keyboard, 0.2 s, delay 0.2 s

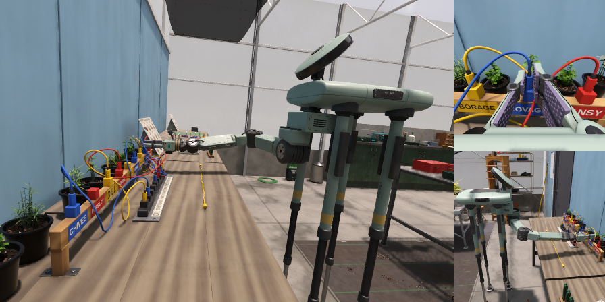R -417 202 1239, -98 4 -18, -18 -1 98, 12. Base. Camera 1174, 1 16 99, 100 -8 0

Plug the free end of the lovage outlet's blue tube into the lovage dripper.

> z10
